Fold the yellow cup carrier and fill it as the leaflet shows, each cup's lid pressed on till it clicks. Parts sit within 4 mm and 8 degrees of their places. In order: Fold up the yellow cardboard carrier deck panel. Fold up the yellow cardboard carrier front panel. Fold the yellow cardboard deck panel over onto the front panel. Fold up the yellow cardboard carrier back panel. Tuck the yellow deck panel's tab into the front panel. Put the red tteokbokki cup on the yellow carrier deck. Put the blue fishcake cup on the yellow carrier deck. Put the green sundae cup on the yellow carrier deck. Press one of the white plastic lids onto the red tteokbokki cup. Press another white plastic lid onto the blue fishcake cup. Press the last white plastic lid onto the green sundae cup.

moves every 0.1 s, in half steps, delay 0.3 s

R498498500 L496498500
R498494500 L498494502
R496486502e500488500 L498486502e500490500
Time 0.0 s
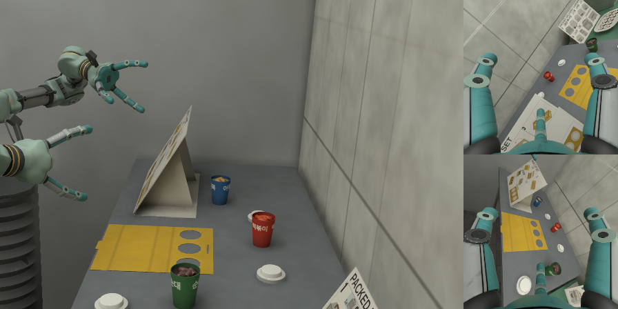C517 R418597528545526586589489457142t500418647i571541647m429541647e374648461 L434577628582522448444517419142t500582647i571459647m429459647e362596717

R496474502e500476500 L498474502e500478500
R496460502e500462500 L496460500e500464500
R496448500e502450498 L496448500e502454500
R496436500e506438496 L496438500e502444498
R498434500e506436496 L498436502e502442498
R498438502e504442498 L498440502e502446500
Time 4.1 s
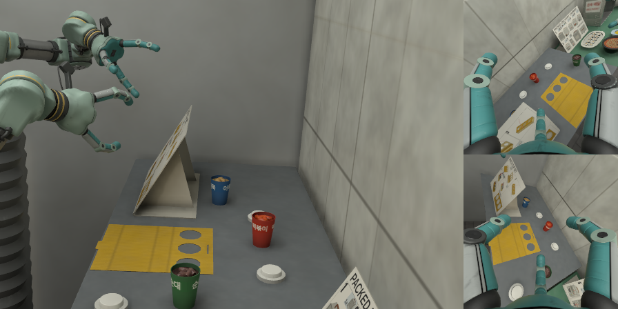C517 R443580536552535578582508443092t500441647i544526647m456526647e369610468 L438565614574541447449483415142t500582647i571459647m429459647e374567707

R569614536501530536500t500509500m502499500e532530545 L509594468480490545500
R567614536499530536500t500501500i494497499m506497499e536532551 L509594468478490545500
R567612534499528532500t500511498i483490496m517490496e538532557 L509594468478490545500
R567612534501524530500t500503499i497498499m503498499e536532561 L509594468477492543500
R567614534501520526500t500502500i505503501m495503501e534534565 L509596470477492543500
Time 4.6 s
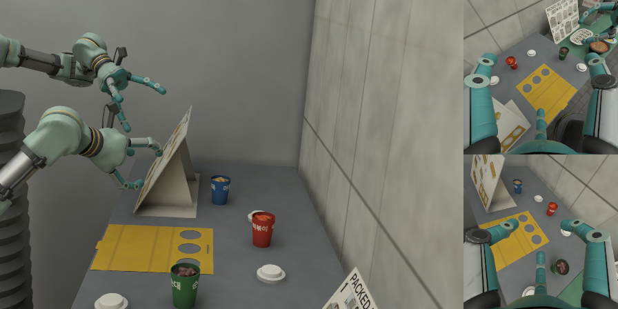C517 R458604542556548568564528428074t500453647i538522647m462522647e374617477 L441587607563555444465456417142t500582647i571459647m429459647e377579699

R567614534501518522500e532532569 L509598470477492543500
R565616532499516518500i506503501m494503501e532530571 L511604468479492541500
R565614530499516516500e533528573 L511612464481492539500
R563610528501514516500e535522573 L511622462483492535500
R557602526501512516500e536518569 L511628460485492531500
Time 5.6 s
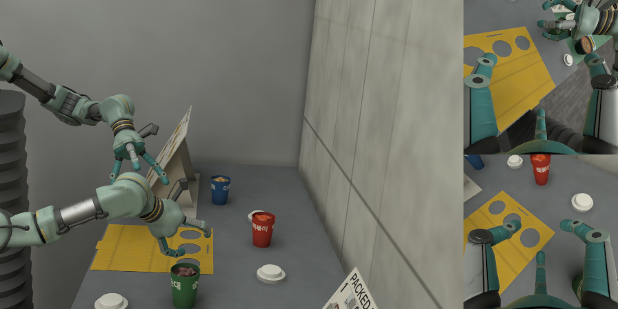C517 R485650554553563556535544417072t500456646i538522647m462522647e386627503 L446635591535565432507426433142t500582647i571459647m429459647e375607679

L505574480491496518500
L502544488
hold
hold
hold
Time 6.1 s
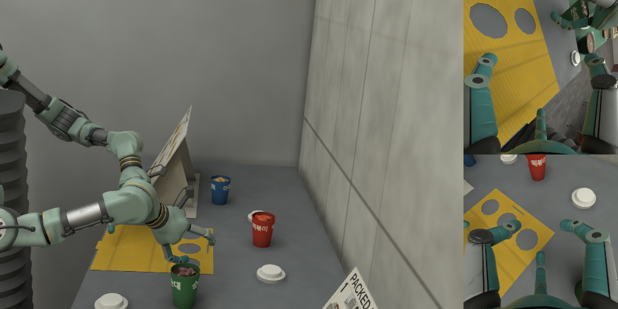C517 R486653554553564555534544417072t500456646i538522647m462522647e387627504 L448655584526564428521423439142t500582647i571459647m429459647e375614668

hold
hold
hold
R496494500 L496494502
R496492502 L496492502
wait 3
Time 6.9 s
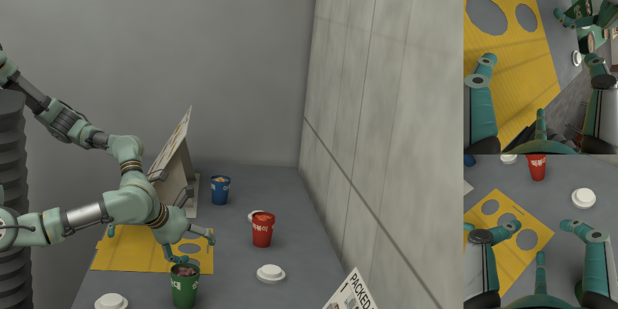C517 R486652554553564555534544416072t500456646i538522647m462522647e387627504 L447656584526564428522423439142t500582647i571459647m429459647e374614668

L498514502
L498530502500498500500
L498544502
L498542502
L498528502
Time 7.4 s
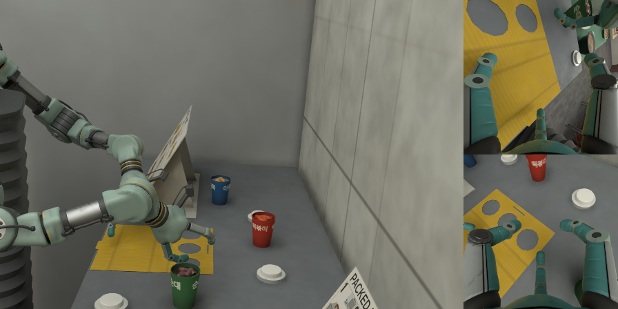C517 R486652554553564555534544416072t500456646i538522647m462522647e387627504 L448658584527564428522423439142t500582647i571459647m429459647e374615667

L492512502500500500500
L476506507
R498498500 L458504511m501498500
L439504516i499497500
L427504520m499495499
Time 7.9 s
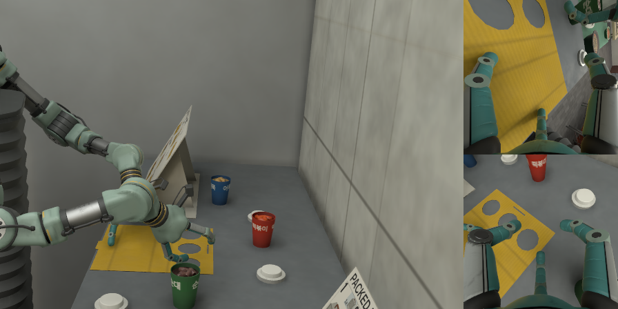C517 R486652554553564555534544416072t500456646i538522647m462522647e387627504 L447663585527564428522423440142t500582647i572461647m430462647e373616666

L429504520i498496500m498494498
L439502518m498493498
L456500511500500496500i497496500m497492498
R498500502 L474498507500500492500i497495500m497492498
R502508504 L484496503500500486500m498494498
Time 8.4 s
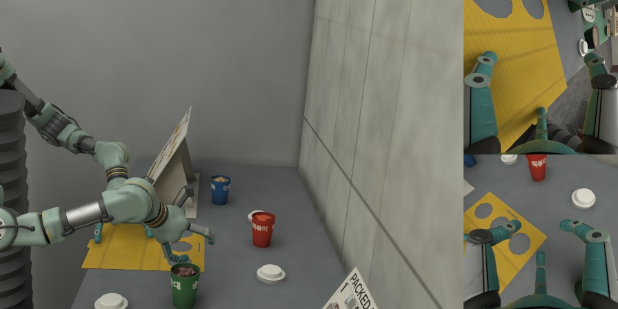C517 R486652554553564555534544416072t500456646i538522647m462522647e387627504 L435663588527564428522423440142t500582647i572461647m430462648e364620674

R504520508 L488494502499502484500i498497500e476514503
R506528512 L488494502501500482500m499495498
R506532514 L490492502501500482500
R506532514502500500500 L490492502501500482500i500501500
R506530512 L492492502501500484500
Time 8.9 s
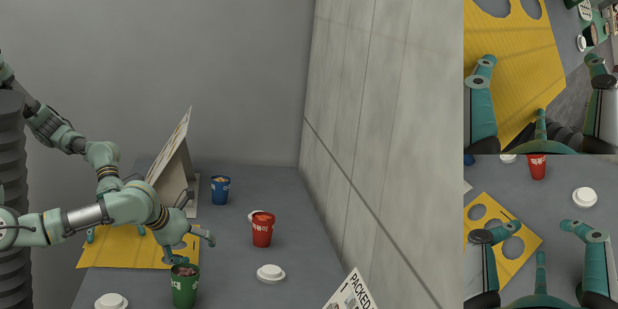C517 R487655555553564555534544417072t500456646i538522647m462522647e387628506 L432662588532562428515422440142t500582647i570456647m428458646e359622676

Li501501500
R500508504 Li501501500m500497499
L498498502500500496500i501501500m501498500
Li501501500
Li501501500
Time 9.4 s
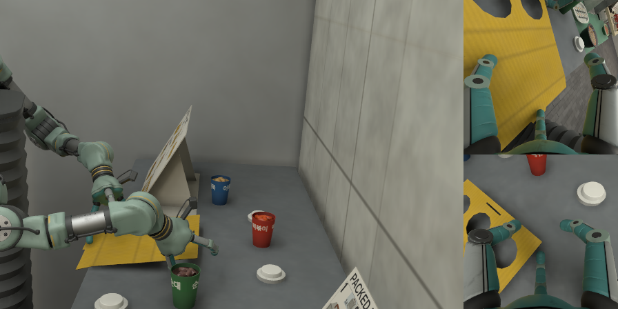C517 R488661557553564556534544417072t500456646i538522647m462522647e388628509 L431661588538559429509421439142t500582647i570458647m428457646e355624676

Lm502499500
R500496504
R506496512 Lm502499501
R511496520498500500500 L498498502m503499501
R515496526
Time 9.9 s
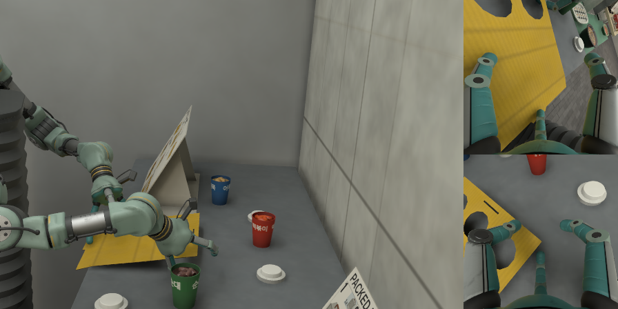C517 R488661557553564556534544417072t500456646i538522647m462522647e388629509 L431661588538559429508421439142t500582647i571459647m428458645e355624676

R517496527 Lm503500501
R515498524498502500500e519498529
R513496518e515498526 L500494498500500504500m503500501
R508496510 L502488490500500514500
R508496506 L514486488499502522500m504500501
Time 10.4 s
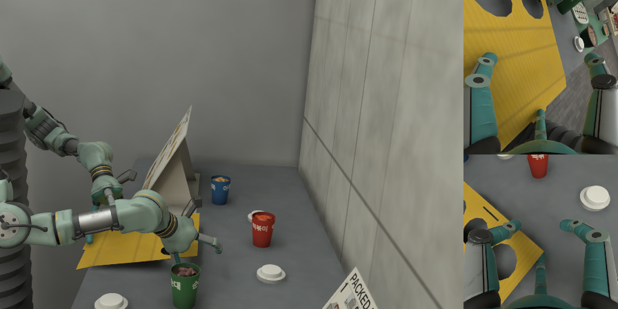C517 R491661562553564555533544416072t500456646i538522647m462522647e391628513 L431661589538559429508421439142t500582647i571460647m428458646e355624677

R508494502 L532494491499502524500m502500501
R510494502 L538506497499500524500m499501500
R512492502 L530518499499500526500
R504486500 L516520499499500522500
R490470500e505490480
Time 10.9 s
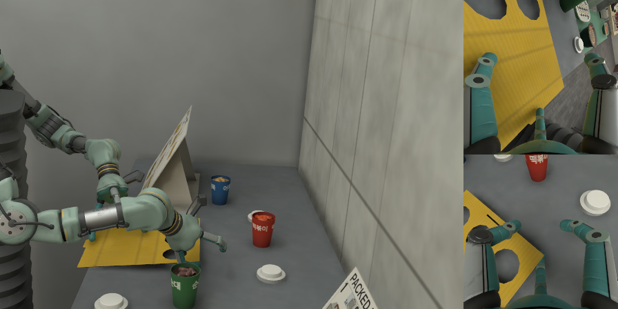C517 R494661563553565554533544416072t500456646i538522647m462522647e393627515 L435660587529563428518423439142t500582647i571459647m431458647e363620674

R476458499e497492466 Li499498500m499500500
R466450501 L496506500500500504500
R462452499
R458452501 Li499494499
R452456500
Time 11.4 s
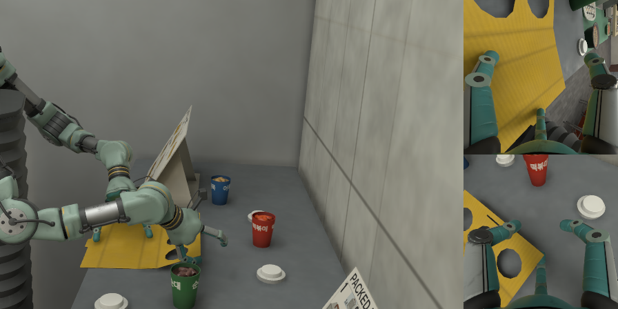C517 R492655563554565554533543416072t500456646i538522647m462523647e393626510 L437662587524566428525425439142t500582647i572463647m429459647e367618672

R448460502m499497500 L496504500i499493499
R444466500 Li499492499
R442472500 Li499491499
R442478500m498496500e467510481 Li499491499
R444484500e468510487 Li498490499
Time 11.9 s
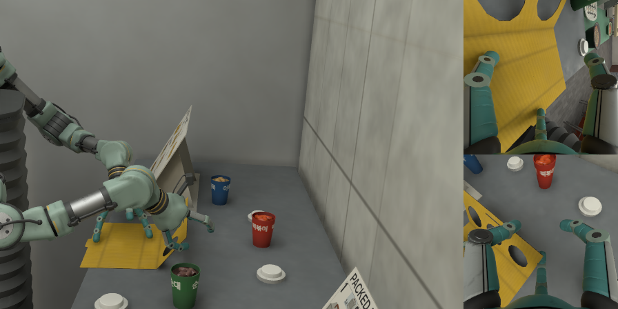C517 R483647562554565554533543416072t500456646i538522647m463524647e388626504 L437663587524566429525425439142t500582647i572463647m429459647e367618672

R456490502
R472494503 Li498490498
Rm497496500 Li498490498
hold
Li498490498
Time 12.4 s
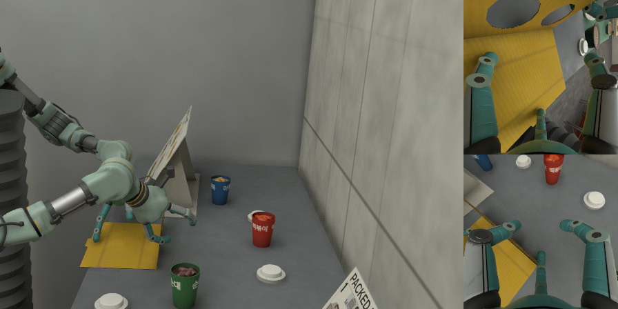C517 R473644562554565554533543416072t500456646i538522647m463523647e382628500 L438662587524566429525425439142t500582647i571461647m429459647e367618672

hold
R502496500 Li499490498
R514494486502498500500 Li499490498
R523492469502494498500
R507494464500486494500 L496498500i498489499
R473496469498478488500m499500500 L496486496
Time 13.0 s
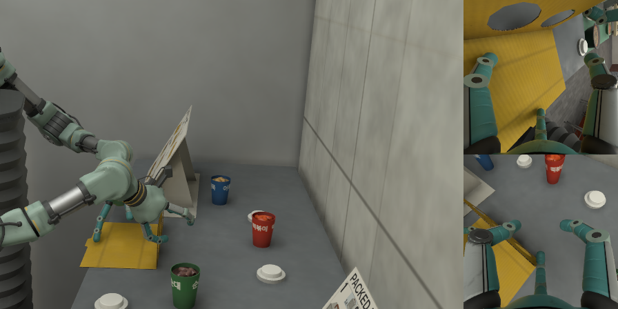C517 R473644561553565555533543416072t500456646i538522647m461521647e382628499 L438662587524566429524425439142t500582647i571460646m429459647e367618672

R435500480495468482500e450496452 L498458490i499489498
R408502491495462476500m501502500e430500450 L500432486i499492498
R394504500495458474500m502503500e422498451 L500430490i500501500
R388506502495458474500e422492449 L496448500498500502500i501507501
R388506502495458474500e426486448 L490472508494498506500i501508501
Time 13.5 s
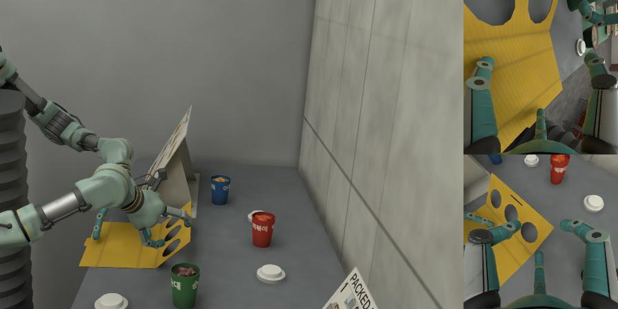C517 R467644556549561562551538423072t500456646i538522647m460520647e376626490 L438657585523566428526425439142t500582647i569450645m429459647e369616672

R390506502495458474500e430482448 L488484512490498512500i501506501
R398506501495458474500e440478452 L483490517485496523500
R406506503495458474500e450474456 L477492521481494529500
R410510505495460476500e457474461 L473490525477494533500i500501500
R408514507495462476500e455474466 L473490525475494535500
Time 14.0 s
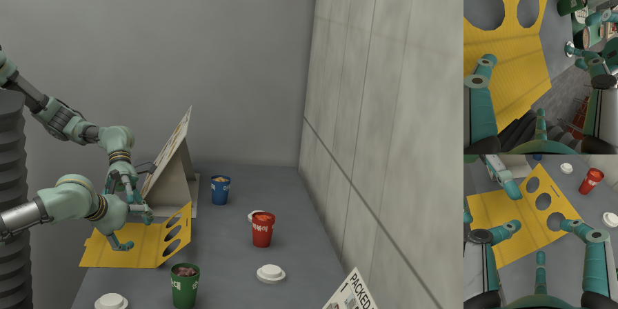C517 R444645556539556573577523441072t500456646i538522647m462522647e359623479 L436651586520564426532424443142t500582647i571458646m429459647e370615674

R394524510497468480500e439480474 L477494523477494531500
R380534514499472482500e421486483 L481500517481494527500
R373550518501474482500e416490491 L484514511489496516500
R379564522501474482500e424494501 L488528508
R411584523500480488500e447510518 L492538504
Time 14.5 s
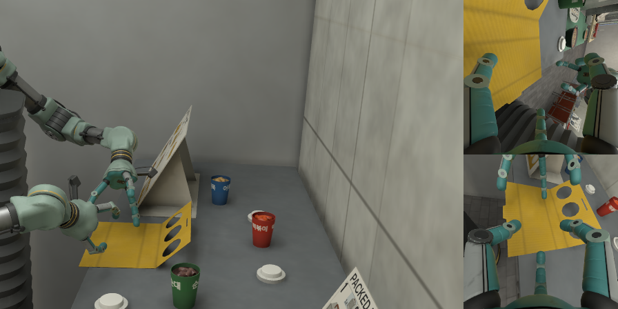C517 R423650558528552580592507463072t500456646i538522647m462522647e347618472 L432649591510555417551426457142t500582647i571459647m429459647e366616677

R449598524e479520527 L496540502
R489594524500496498500e515526526 L498530500
R515574528e535526525
R533544527 L498508502
R539520527 Li503495499
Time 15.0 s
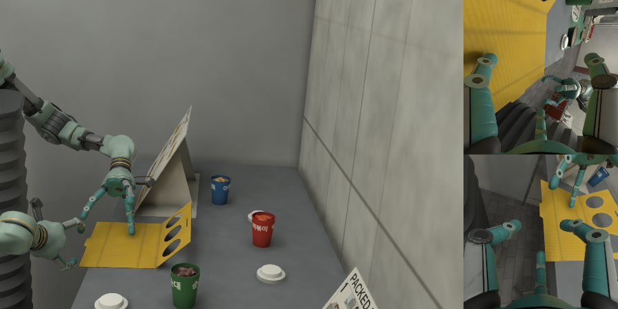C517 R406667563522550584597500474072t500456646i538522647m462522647e337620475 L430656591509553416554427459142t500582647i570461647m429459647e364619675

R531504519 Li505494498
Li506493497
L496504498i507492496
R500498500
R500498500 Li508491496
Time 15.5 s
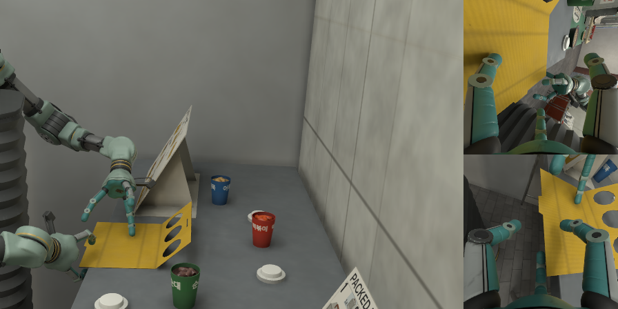C517 R413673567522550584597500475072t500456646i538522647m462522647e344624479 L430656592509554416554427459142t500582647i567463649m429459647e364619675

Li508490495
R498492500 Li509490495
R496482502 Li509489494
R496474502500500502500 Li510489494
R496472502500504506500 Li510488493
R498472502500506512500 Li511488493
R500472500498510514500 Li511488492
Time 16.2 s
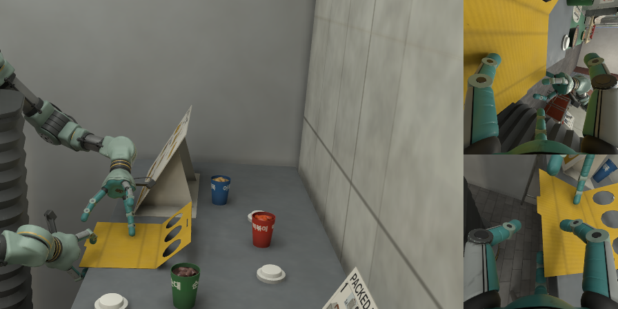C517 R413671567522550584597500475072t500456646i538522647m462522647e344623479 L430656591509554416554426459142t500582647i568462648m429459647e364619675

R502468502499512516500 Li511487492
R504466502499512516500 Li512487492
R506466502501512518500 Li512487492
R512466502501512518500m501499500
R516466503501514518500 Li513487492
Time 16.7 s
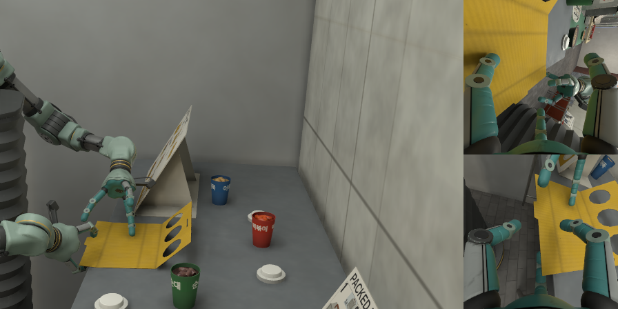C517 R413666567522552582595508469073t500456646i538522647m461523647e344622477 L430656591509554416554426459142t500582647i569461647m429459647e364619675

R518468503499514518500m502498500 Li513486492
R520472503499514518500m503499500 Li514486491
R524476503499514518500m504499500
R528478503501514518500 Li512486491
R530480503501516518500m507499499
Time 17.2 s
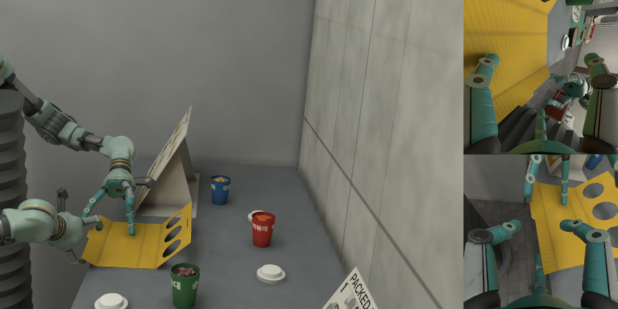C517 R416660568523555581589521460074t500456646i538522647m459522647e347623478 L430656591509554416553426459142t500582647i570460647m429459647e364619675

R530484503501516520500e523514519 Li512485491
R530488505501516520500m508498499
R532492505501518520500
R532496503501518520500m508499499
R534500503501518520500m508499499 Li509485491
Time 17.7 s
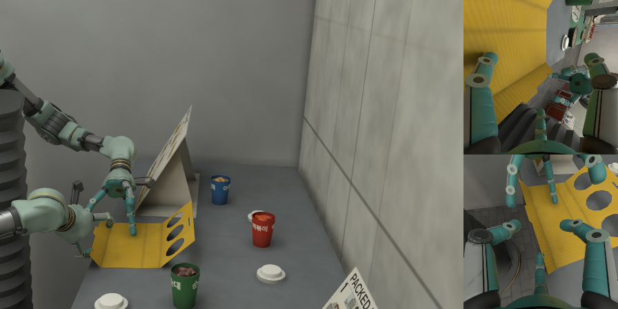C517 R422656568524558578581533451074t500456646i538522647m459522647e352625481 L431656591509553416553426459142t500582647i572460647m429459647e364619675

R532504501501518522500m508499499
R532506501501520522500 Li507484492
R530508501501520522500m505501500
R530512501499520522500 Li506484493
R528516501501522522500m502503501
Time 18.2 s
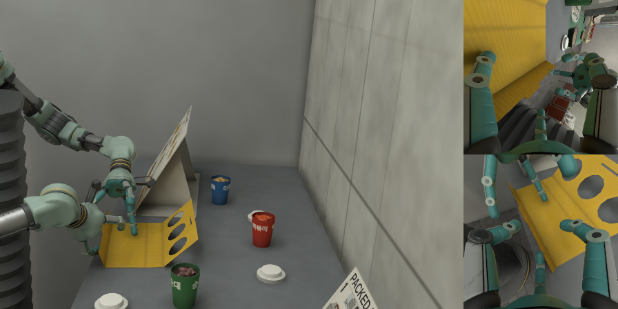C517 R429656568524561576567546442070t500456646i538522647m464520646e357627485 L431656591510553416552425459142t500582647i574460646m429459647e364619675

R528520499501522522500m501504501 Li505484493
R524524497501524524500m500505501
R522524497501522522500m499506501 Li504484493
R516522497501518518500m498507501
R510516498500514512500m497508502e503510520 L490508502500500502500i503484494
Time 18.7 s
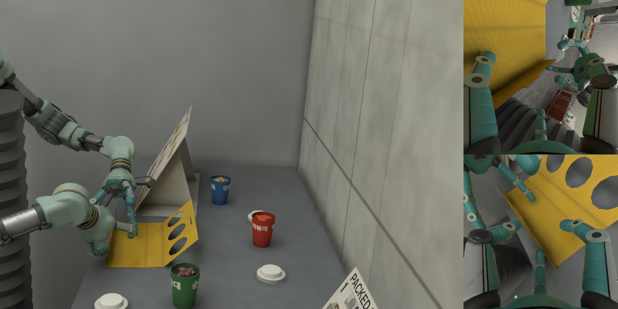C517 R435659568525564572549556433068t500456646i538522647m466518646e361629489 L431656591510553416552425459142t500582647i574460646m429459647e364619675

R504512498m495509502e500508514 L484508503502504494500
Rm494510502e500506510 L478510503506506488500i503484495
R498504498498500500500m493510501 L476512503507508484500
Rm493510501 L476516503507508480500i502486495
Rm492509501 L478518503507508480500i502487495
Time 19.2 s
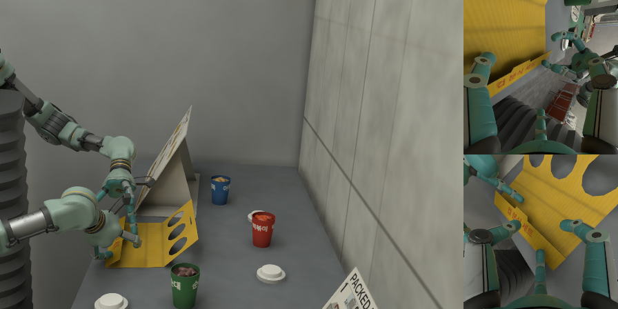C517 R438662567526566570535561429069t500456646i538522647m467519646e361631492 L430656591510554416549424457142t500582647i573458645m429459647e363619676

R496504500m492509500 L478520505507508480500i502489496
L480520505507508480500i502490496
Rm492509500 L480520505507508478500i501491497
L482522505507508478500
Rm492508501 L484518505505506482500i502492497
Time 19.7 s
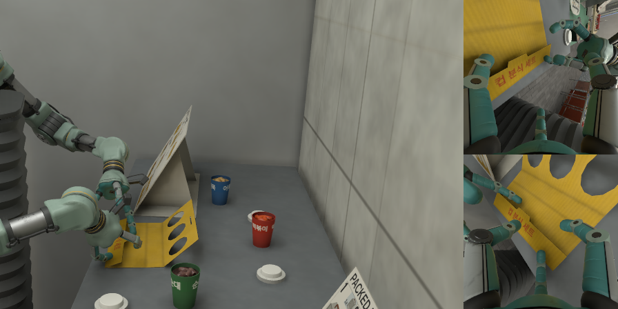C517 R438662567526567570535561429071t500456646i538522647m464522647e362631492 L427658591514556418532419450142t500582647i572455645m429459647e359620678

Li502493498
Rm492507501 L494508504502500498500i501493498
Rm492507501 Li501494498
Rm491507501
Li502495498
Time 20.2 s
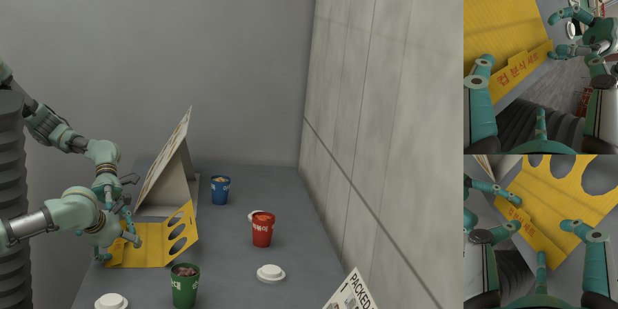C517 R438662567526567570535561429072t500456646i538522647m463523646e362631492 L424661591519557420517418445142t500582647i572456646m429459647e356621679

Rm491506501
Li502495498
R496500498
R504484498500496500500 L496506502i501495498
R516460497500494500500 L496508502i501496498
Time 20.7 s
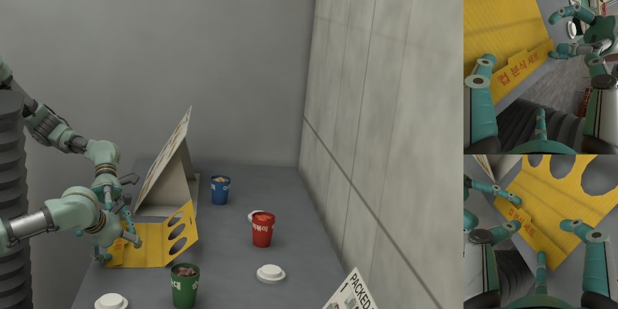C517 R438662567526567570535561429072t500456646i538522647m462523647e362631492 L424661592519557420517418445142t500582647i571457646m429459647e356621680

R534432497500490500500m494505500 L496512502
R548416498500490498500m499503500e578470489 L498512500
R556428502502496488500m502500500e558484504
R558454506505504476500m505498500
R562482512509510466500m506495499
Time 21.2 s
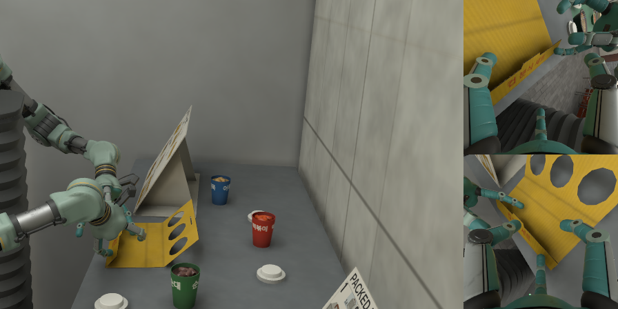C517 R443653567523567571538561430079t500456646i538522647m453528647e370627490 L424662592520558421517418445142t500582647i572460646m429459647e356622680

R569496514513516460500m506495499
R573504516513518458500 Li501491499
R575506515513518458500e478536571
R573506516511518460500
R567504516511516462500 Li501490498
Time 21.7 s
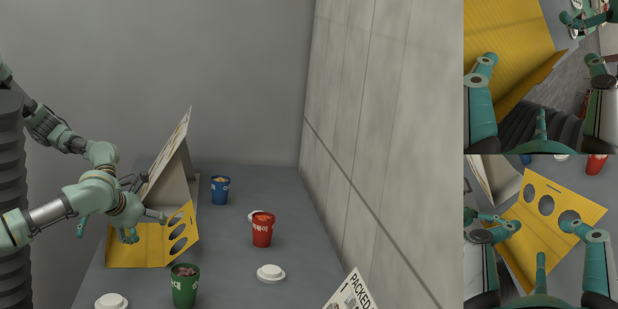C517 R457648569541555572546556431073t500456646i538522647m461523646e371631496 L424662592520558421517418445142t500582647i571461646m429459647e356622679

R554504512509514468500 Li501490497
R540502509507512476500
R524502505504508486500 Li501489496
Li502489496
hold
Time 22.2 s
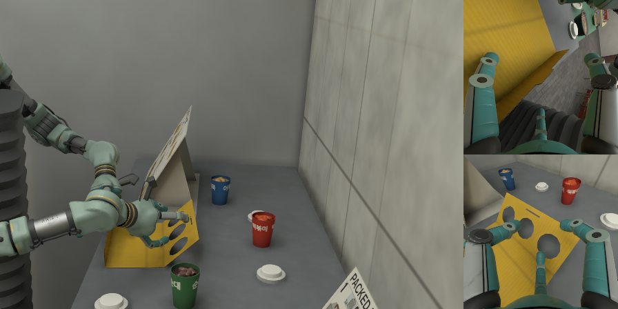C517 R471649572561537570552548430073t500456646i538522647m461522646e369636509 L424662592520558421517418444142t500582647i571461648m429459647e356622679

Li502488497
Li502488497
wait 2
Li501488496
R500500500
hold
Li502488496
hold
